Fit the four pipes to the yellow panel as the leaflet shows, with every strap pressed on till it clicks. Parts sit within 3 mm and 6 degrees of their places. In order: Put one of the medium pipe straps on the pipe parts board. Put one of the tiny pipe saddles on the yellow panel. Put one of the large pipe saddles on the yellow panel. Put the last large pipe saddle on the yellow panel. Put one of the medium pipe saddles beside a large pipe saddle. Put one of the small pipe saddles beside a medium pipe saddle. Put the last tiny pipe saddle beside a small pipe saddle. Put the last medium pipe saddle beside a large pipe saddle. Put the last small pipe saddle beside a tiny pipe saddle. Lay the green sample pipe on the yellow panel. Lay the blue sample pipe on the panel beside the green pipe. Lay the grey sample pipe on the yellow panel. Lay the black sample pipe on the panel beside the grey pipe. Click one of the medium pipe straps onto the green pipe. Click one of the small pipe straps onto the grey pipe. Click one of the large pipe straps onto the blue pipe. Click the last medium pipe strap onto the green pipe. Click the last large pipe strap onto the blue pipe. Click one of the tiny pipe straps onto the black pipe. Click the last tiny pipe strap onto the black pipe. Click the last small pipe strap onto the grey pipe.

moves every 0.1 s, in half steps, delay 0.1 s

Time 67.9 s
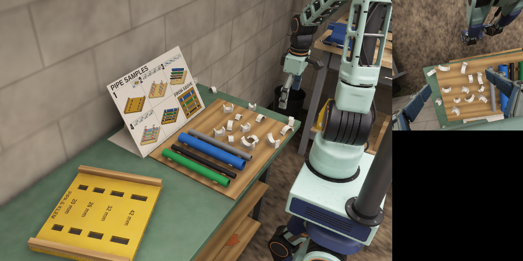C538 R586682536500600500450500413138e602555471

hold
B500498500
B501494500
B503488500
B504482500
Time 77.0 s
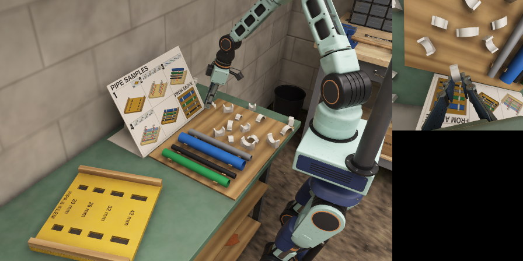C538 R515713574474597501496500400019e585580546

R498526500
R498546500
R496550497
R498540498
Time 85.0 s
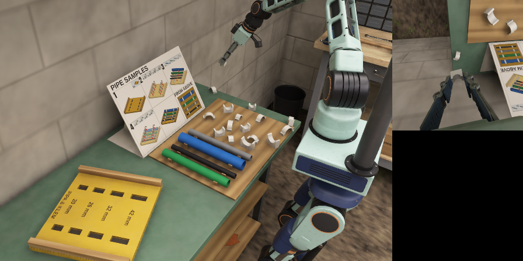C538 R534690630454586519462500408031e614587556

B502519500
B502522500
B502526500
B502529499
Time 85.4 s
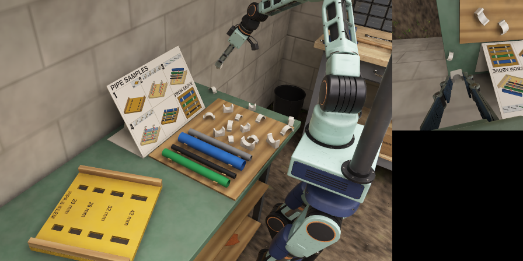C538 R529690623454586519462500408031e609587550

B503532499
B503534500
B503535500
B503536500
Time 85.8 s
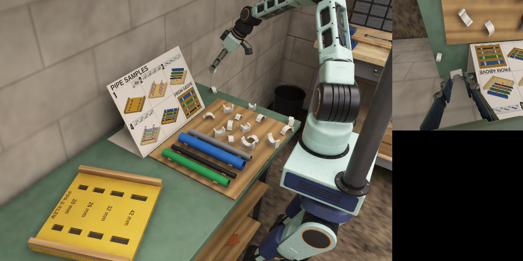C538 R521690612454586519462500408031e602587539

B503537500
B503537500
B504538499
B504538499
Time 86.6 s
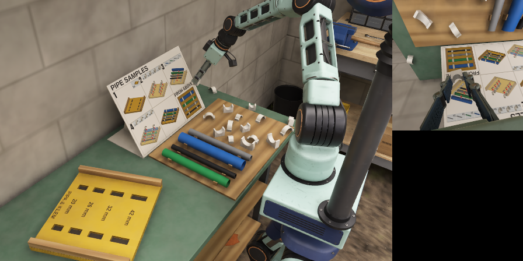C538 R503690586454586520461500408031e583587512

B502527500
B502524499
B502520499
B502517500
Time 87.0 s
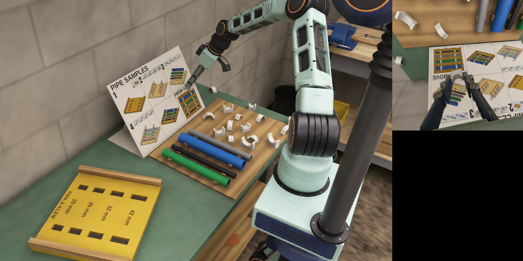C538 R496690576454586520461500408031e576587503

B501512500
B500508500
hold
hold
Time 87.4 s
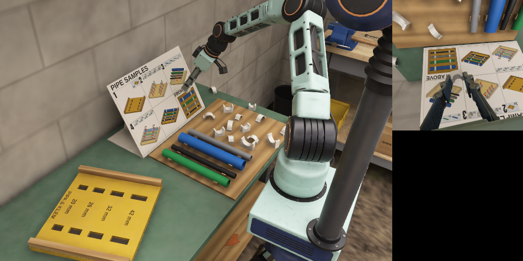C538 R494690572454586520461500408031e573587498

hold
hold
hold
R487500480500494500500
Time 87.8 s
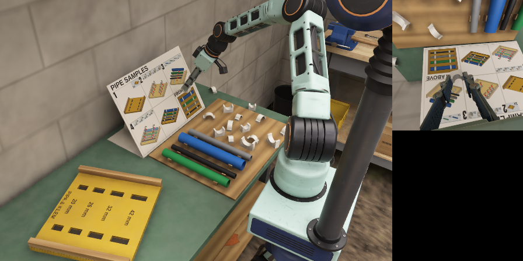C538 R494690573454586520461500408031e573587498

R471500456500486500500
R456500436500478500500
R445500421500472500500
R438500410498468500500
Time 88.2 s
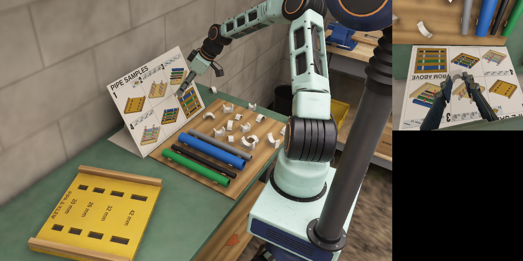C538 R487690562452586514473501404031e573586497

R437500406498466500500
R439500406498466500500
R435500404500466500500
R435500406500468500500
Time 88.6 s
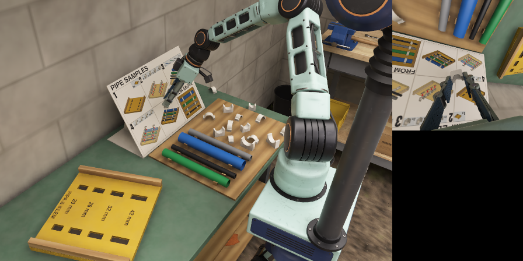C538 R473690541450587501498500400031e569584496

R437500408498468502500
R437500406498466502500
R437500406500466500500
R437500406500468500500
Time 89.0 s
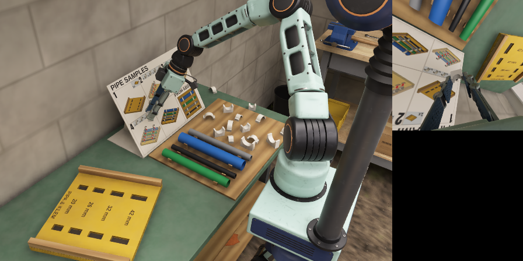C538 R460690521451586489522500403031e563584495

R437500406500468500500
R437500408500468500500
R437500406498466500500
R437502406498466500500
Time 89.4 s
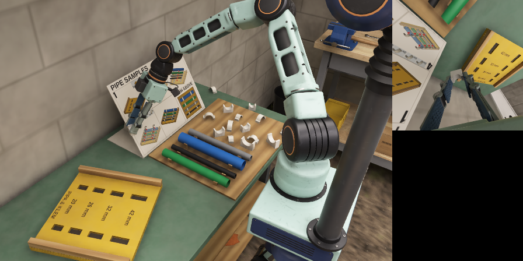C538 R446690500455587477546500411031e553586495

R437500408500468502500e445524501
R437500406500468502500e442526496
R439500408500468502500e437526491
R437500406500468500500e429528486
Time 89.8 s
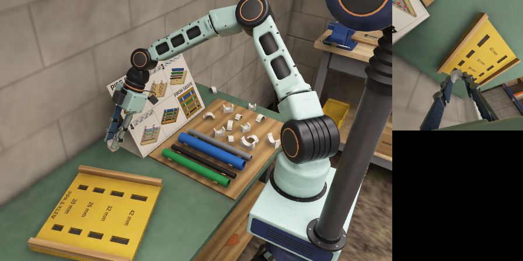C538 R433690479462586466566500425031e540591494

R437500406500468500500e426530481
R437502404500468502500e423536477
R437506406502468502500e422540470
R438510410502468502500
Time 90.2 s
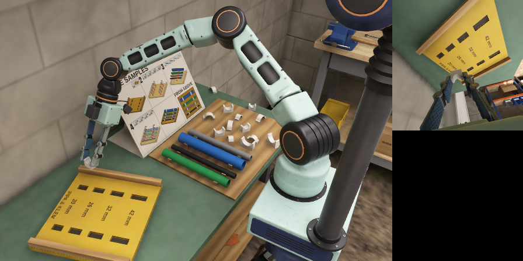C538 R420690458472586458583500444031e524598490

R439516408500470500500
R441526409500470500500
R442534413500470502500
R448548424500474502500
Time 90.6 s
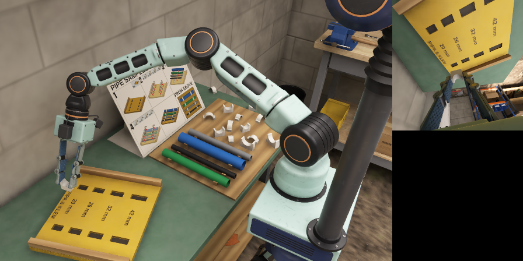C538 R407695438483586453594500465031e506609480

R458560440500480502500
R474562461500488502500
R489552482502494502500
R497528495
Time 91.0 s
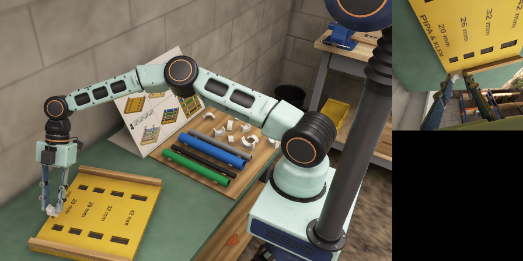C538 R399707427489586451598500478031e492624468

hold
hold
hold
R500500500
hold
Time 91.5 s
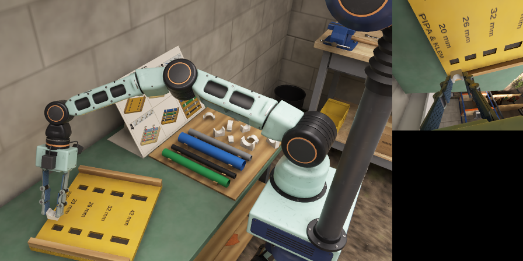C538 R399709426489586451598501479031e492626468

R500514500
R498538502
R496552501
R498548502
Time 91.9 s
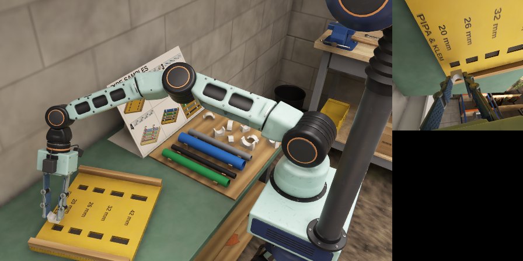C538 R399715426489586451598501479031e491628467

R500534500
R498518500500500500500
R500510500
R500506500
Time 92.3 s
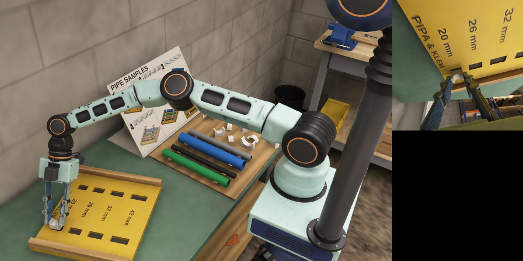C538 R399721427489586451598500479031e490633466

R500506502
R500506500
R500508500
R500512500
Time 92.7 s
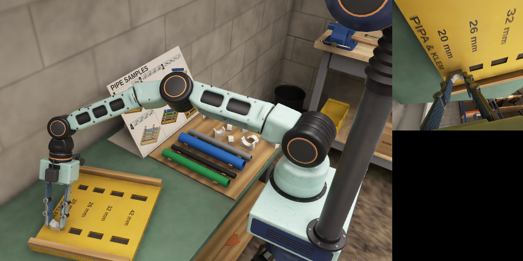C538 R399722427489586451598500479031e490634466

R500512500
hold
hold
R500504500500500498515
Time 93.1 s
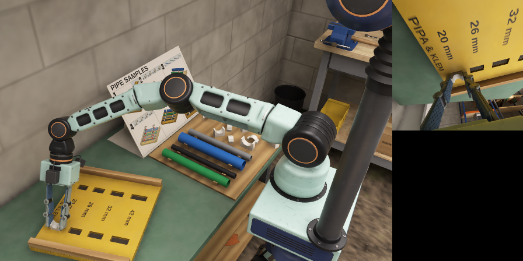C538 R399724427489586451598501479031e490635466

R500504500500500498508
hold
hold
R500488500
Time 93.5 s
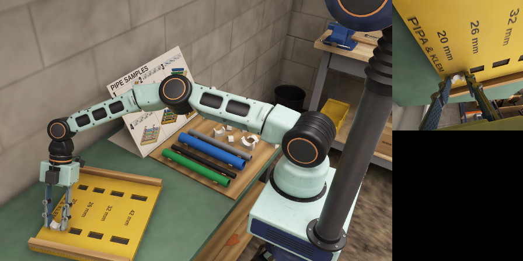C538 R399724427490586451598500479039e489636465

R500466500
R518454511502504500500
R551458531504508501500
R581470548506510499500e566418576
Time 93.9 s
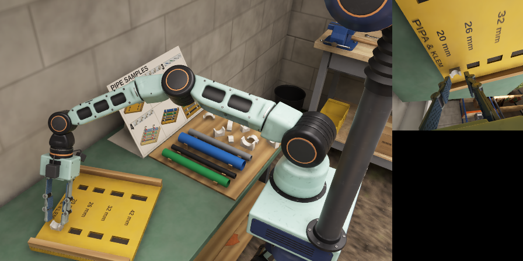C538 R401717428488587452597500477039e491630468

R594482555507512497500e573426571
R598490555507512495529
R598494555507512495500
R596496555507512495500
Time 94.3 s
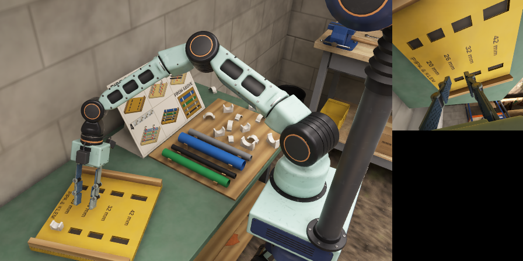C538 R421714440485590459595501468042e507613483

R596498555505512495500
R598500555505512495500
R596500555507512495500
R594500555507512495500
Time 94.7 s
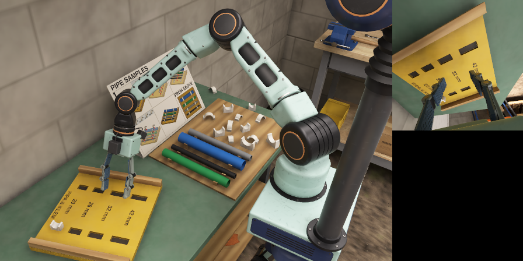C538 R442713453483592465591501459068e522599490

R594500553507510495500
R596500553507510495500
R596500555507512493500
R596500555505512493500
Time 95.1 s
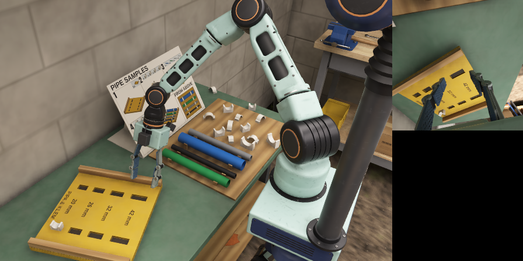C538 R463713465483594472587501451068e537588491

R596500555505512495500
R596500555507512495500
R596500553507512493500
R596500553505512493500
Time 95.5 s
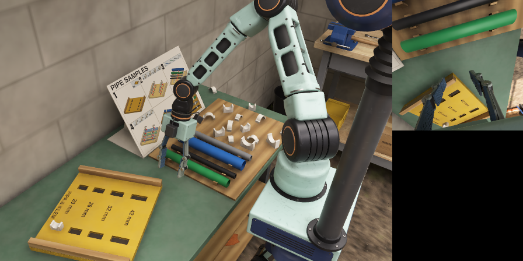C538 R484713477483596478582501443068e552581490

R594500555505512493500
R598500555507514493500
R596500553507514493500e559484488
R596500553505512493500e559488488
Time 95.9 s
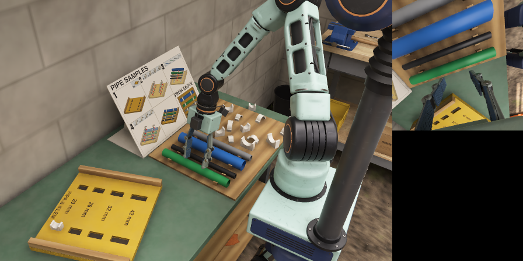C538 R505713489486598484576501435068e565575488

R596500555505512493500
R596500555505512493500
R598500555505512493500
R598500555505512493500
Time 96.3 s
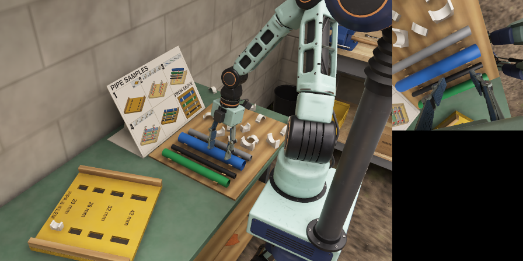C538 R526714502488599489569500428068e577573485

R598500555505514493500
R596500553505514493500
R598500553505512493500
R596502555505512493500
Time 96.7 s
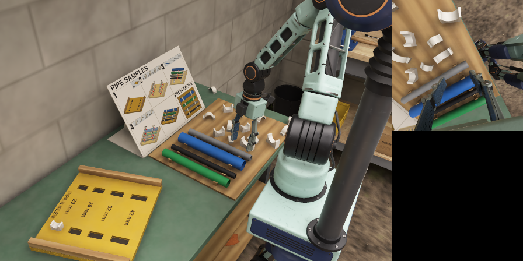C538 R547713514492599494562500422068e587572482

R596504555506512491500
R594504553506512491500
R587506547505512493500
R576508542505510495500
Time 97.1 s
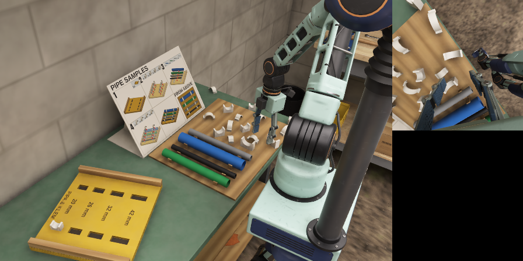C538 R567714526497600498555500416068e594574481

R559512533503508494500
R535510520
R515506509503502496500
hold
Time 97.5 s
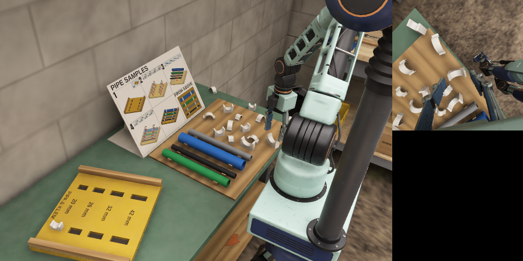C538 R578716532499600499550500414068e599577482

hold
R498500500500500500500
R498508502
R498520502
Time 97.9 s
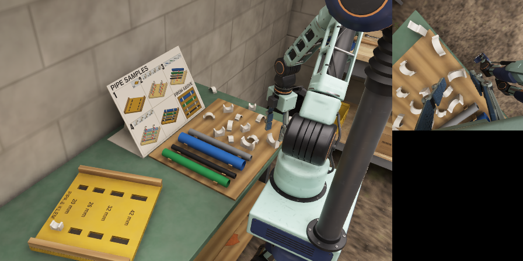C538 R578717532500600500550500414068e598577482

R498530502
R498534502
R500532500
R500524498
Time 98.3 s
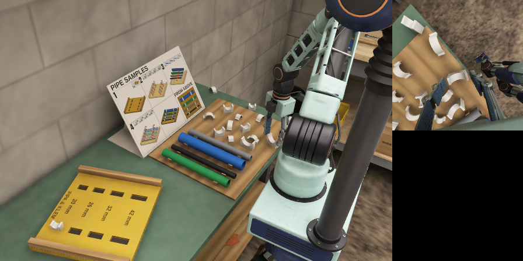C538 R578723533500600500550500413068e598580486

R500514498
R500506500
hold
hold
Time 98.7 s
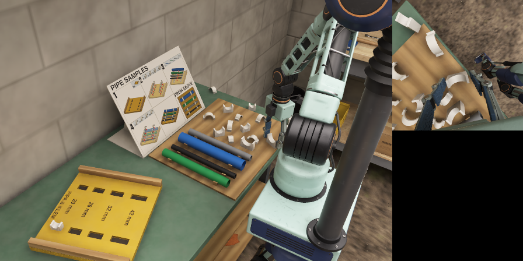C538 R578726532500600500550500413068e597582488

R500498500500500500476
hold
R500500500
hold
hold
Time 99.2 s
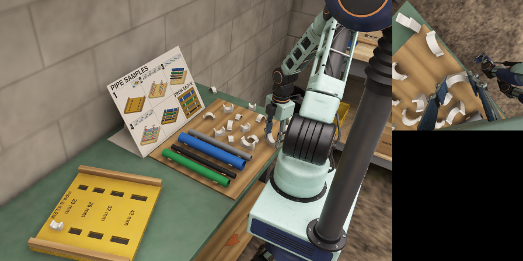C538 R578726533500600500550500413053e597582488

hold
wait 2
R496478497
R489456496500498500500e507474473
R464444486500494500500e493464468
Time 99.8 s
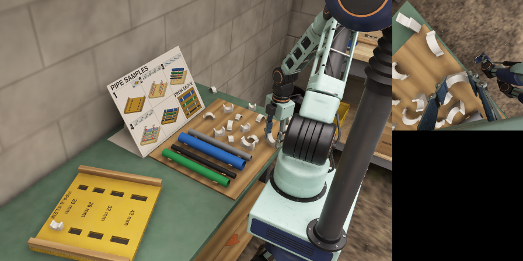C538 R578724532500600500550500413053e597581487

R438450473500492502500
R413462463498488500500
R404474455498486500500
R403482453500486500500
